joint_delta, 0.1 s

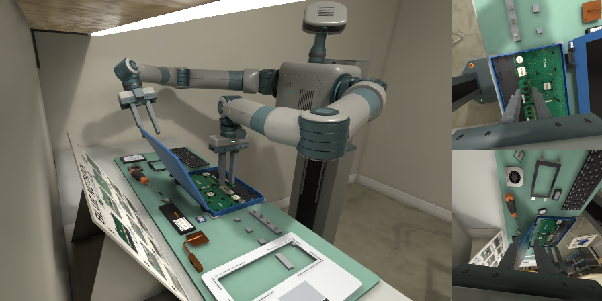R joints 88 44 -81 79 -58 81 -52, 668 -195 190, -12 61 -79, -99 1 16, 38. L joints 84 23 -91 118 84 -90 3, 482 37 56, 0 1 -100, 100 -4 0, 29. Torso joints 669. Base. Camera 955 699 462, -54 -77 -34, -83 55 6

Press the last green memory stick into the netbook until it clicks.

R488456532371552529434500 L493491496501491501535471 B500500500
